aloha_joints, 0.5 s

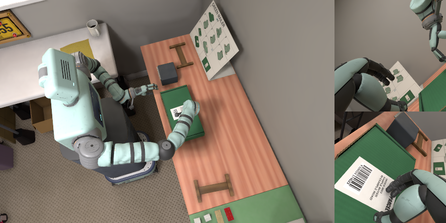R joints 73 28 -83 65 113 -59 -18, 516 -35 938, -5 -20 -98, 20 96 -21, 41, tips 12 13 105, 18 67 106, 3 66 106. L joints 3 37 -59 128 90 81 -119, 364 133 997, 79 2 -62, -62 -2 -79, 43, tips 13 -12 104, 18 -67 106, 3 -67 105. Torso joints 367. Base. Camera 321 -529 2202, 6 39 -92, 96 -28 -5
[0.045, 0.638, -1.024, 2.227, 1.562, 1.405, -2.077, 0.54, 0.013, -0.012, 0.104, 0.018, -0.067, 0.106, 0.003, -0.067, 0.105, 1.278, 0.494, -1.442, 1.130, 1.978, -1.031, -0.318, 0.51, 0.012, 0.013, 0.105, 0.018, 0.067, 0.106, 0.003, 0.066, 0.106, 0.367, 0.000, 0.000, 0.000]

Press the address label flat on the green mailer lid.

[0.051, 0.637, -1.022, 2.221, 1.569, 1.404, -2.075, 0.54, 0.013, -0.011, 0.104, 0.018, -0.067, 0.106, 0.003, -0.067, 0.105, 1.265, 0.462, -1.458, 1.067, 1.987, -1.005, -0.370, 0.50, 0.012, 0.013, 0.105, 0.018, 0.066, 0.106, 0.003, 0.066, 0.105, 0.367, 0.000, 0.000, 0.000]
